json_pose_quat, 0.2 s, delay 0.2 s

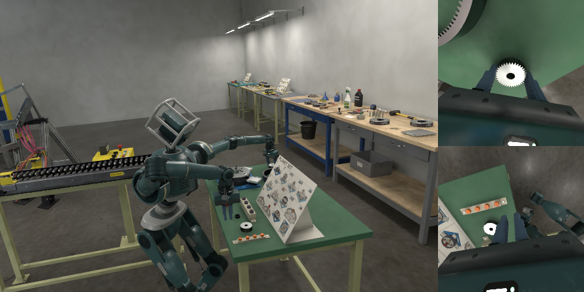R 406 -131 136, -1 0 -100, -79 -62 0, 14. L 282 801 23, 4 13 -99, -94 34 0, 56. Base. Camera 977 -1134 819, -48 82 -29, 87 48 -8
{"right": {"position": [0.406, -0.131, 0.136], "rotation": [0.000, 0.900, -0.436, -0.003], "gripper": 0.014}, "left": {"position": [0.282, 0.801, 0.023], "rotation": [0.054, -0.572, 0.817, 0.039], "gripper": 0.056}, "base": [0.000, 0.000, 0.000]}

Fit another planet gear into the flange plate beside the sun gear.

{"right": {"position": [0.406, -0.132, 0.136]}, "left": {"position": [0.282, 0.800, 0.070], "rotation": [0.054, -0.573, 0.817, 0.040], "gripper": 0.046}}
